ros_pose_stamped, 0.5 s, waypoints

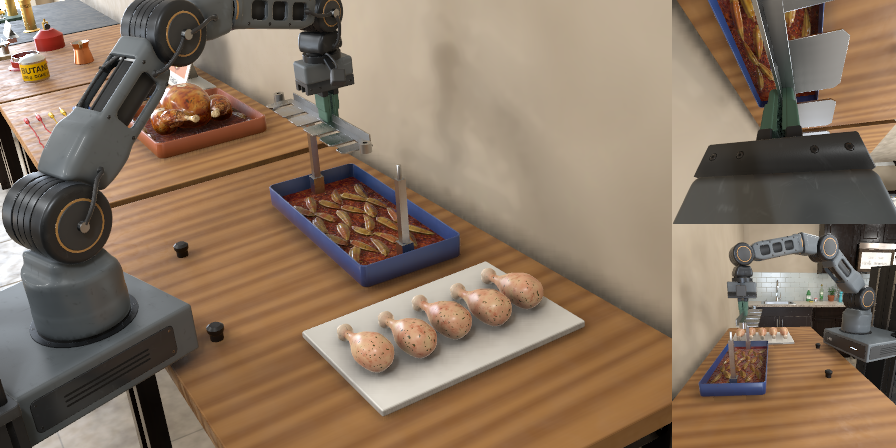R 637 34 231, 1 0 -100, -94 34 -1, 3. Base. Camera -411 -1056 734, 62 65 -44, 69 -72 -10
pose: {position: {x: 0.6366, y: 0.0338, z: 0.2314}, orientation: {x: -0.576, y: 0.817, z: -0.004, w: 0.002}}
gripper: {position: 0.0027}
base: {forward: 0.0000, left: 0.0000, turn_left: 0.000}

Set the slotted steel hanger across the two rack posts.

pose: {position: {x: 0.6600, y: -0.0189, z: 0.2238}, orientation: {x: -0.572, y: 0.820, z: -0.003, w: 0.002}}
gripper: {position: 0.0000}
